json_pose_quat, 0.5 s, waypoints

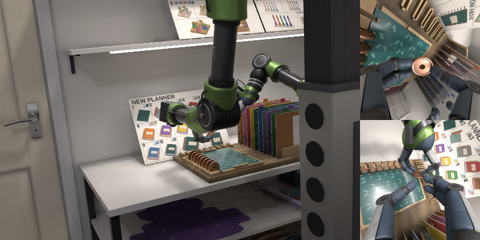R 504 4 984, 54 55 -64, 84 -27 47, 15, tips 0 -17 145, 12 16 147, -12 16 147. L 554 57 896, 6 -64 -77, 49 -65 58, 31, tips 0 27 129, 12 -21 130, -12 -21 130. Base. Camera -832 767 1295, 90 -38 -21, -40 -91 -8
{"right": {"position": [0.504, 0.004, 0.984], "rotation": [0.028, -0.674, -0.606, -0.423], "gripper": 0.015, "thumb": [0.000, -0.017, 0.145], "index": [0.012, 0.016, 0.147], "middle": [-0.012, 0.016, 0.147]}, "left": {"position": [0.554, 0.057, 0.896], "rotation": [0.337, 0.906, 0.251, -0.059], "gripper": 0.031, "thumb": [0.000, 0.027, 0.129], "index": [0.012, -0.021, 0.130], "middle": [-0.012, -0.021, 0.130]}, "base": [0.000, 0.000, 0.000]}

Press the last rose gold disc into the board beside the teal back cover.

{"right": {"position": [0.492, 0.011, 0.991], "rotation": [0.104, -0.799, -0.451, -0.384], "middle": [-0.012, 0.015, 0.146]}, "left": {"position": [0.539, 0.062, 0.908], "rotation": [0.400, 0.866, 0.291, -0.069], "gripper": 0.016, "thumb": [0.000, 0.024, 0.128], "index": [0.012, -0.019, 0.129], "middle": [-0.012, -0.019, 0.129]}}
